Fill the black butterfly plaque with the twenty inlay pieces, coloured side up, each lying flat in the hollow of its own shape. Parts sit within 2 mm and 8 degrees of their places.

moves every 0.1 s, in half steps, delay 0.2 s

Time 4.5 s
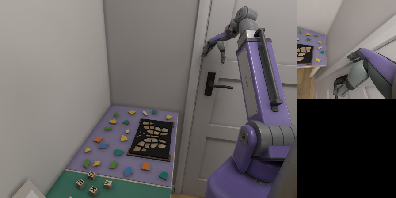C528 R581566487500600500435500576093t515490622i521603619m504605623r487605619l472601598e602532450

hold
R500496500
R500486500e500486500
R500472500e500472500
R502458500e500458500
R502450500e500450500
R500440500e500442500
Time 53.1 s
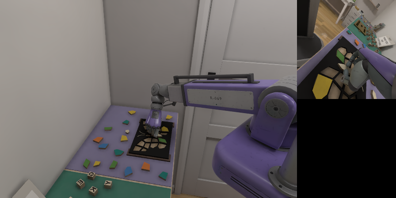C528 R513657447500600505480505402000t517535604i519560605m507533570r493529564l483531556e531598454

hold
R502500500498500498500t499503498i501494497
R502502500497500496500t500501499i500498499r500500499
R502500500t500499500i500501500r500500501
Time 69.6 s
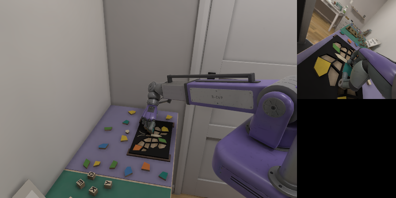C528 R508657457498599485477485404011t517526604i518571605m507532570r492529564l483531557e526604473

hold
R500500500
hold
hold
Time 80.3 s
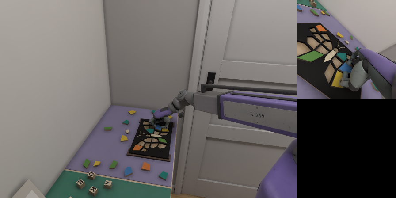C528 R517658463492600501401492511006t517529604i518566605m507533570r492528564l483531557e560602442

R500498500t500499500i500501500r500501500
R502494500r499500500
R502488500t500498500i500502500r500499500
R500482500t499495500i499505500m500501508r500500505l500500506
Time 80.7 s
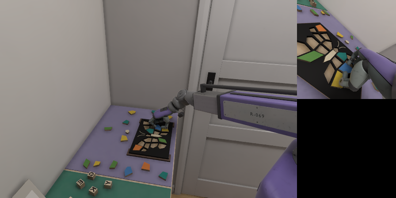C528 R517658463493600500401493511006t518528604i518567605m507533570r493529564l483531557e560602443

R486474499500496498500m500501511r500499506l500500509
R464472494500492498500m500502511r499502509l500500506
R430474493502484498500t500499500i500501501m500503508l500501507
R398482488501476496500m499502506r499501504
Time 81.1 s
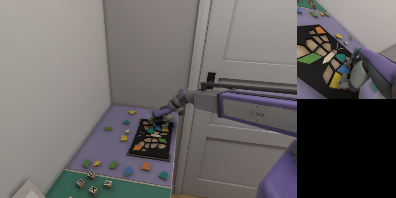C528 R516655463494600500401494511013t517524604i517571605m507533576r492528569l483531561e559599443

R377490486501470496500m499502505r500501503
R375500486501470496500r500501503l500501502
R384510487501472496500l500501502
R396518489501476496500l500501502
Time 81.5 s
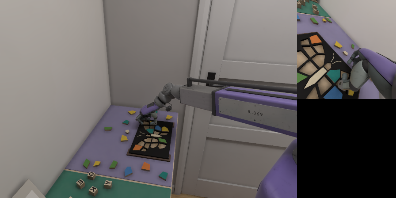C528 R497651461497600500400497495016t517523604i517572606m506536585r491530576l482532567e541596446

R431522492500484498500l500500503
R464520494500492500500l500500501
R489512496500496502500l500500501
R500506498l500500501
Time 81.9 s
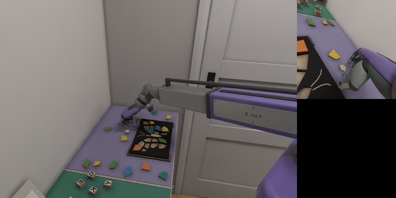C528 R477655458501600500402501479016t517523604i517572606m506536587r491531578l482532569e519598450

hold
hold
R502498500
hold
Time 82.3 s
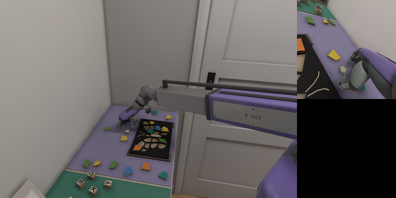C528 R475657458500600500403500477016t517523604i517572606m506536587r492531578l482532570e518600450

hold
R502508500t500503500i500497500
R502518500500502500500i500497499r500500499l501500500
R502520500t500501500i500498500
R502512500i500499499
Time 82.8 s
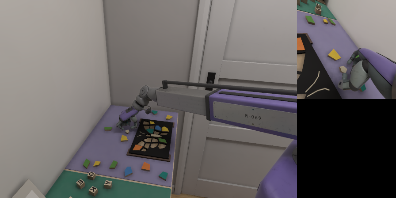C528 R475658458500600500403500477014t517524604i517571606m506536587r492531578l482532570e518601450

R502504500t500502499i500496499m500499498r500500498l500500499
Rt500500499i500499500m501500500r499500500l500500501
Rt500502499i500497499r500500499l500501500
Rt501500500i500501500m500501501r500500501l500501501
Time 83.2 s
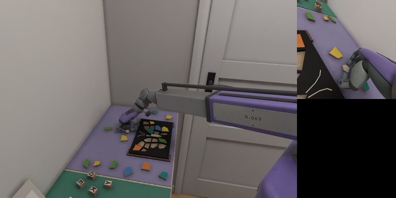C528 R475661458500600500402500478011t517526604i518568605m506536586r492531577l482532570e518604450

hold
Rt500500501
hold
hold
R502496500
Rr500500499
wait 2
Rt500504500i500497501
Rt500507500i500494500
Rt500510500i501491499
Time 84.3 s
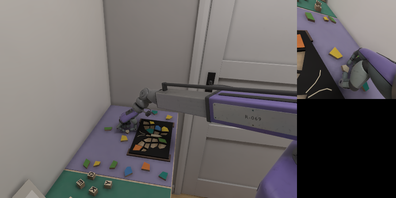C528 R475661458500600500402500478011t517527604i518569605m506537586r491531578l482533570e518604450

Ri501495499
Ri501495499
Rt500496498i500498499m500499500
Rt501498497i501496498m500498497r500499497l501499498
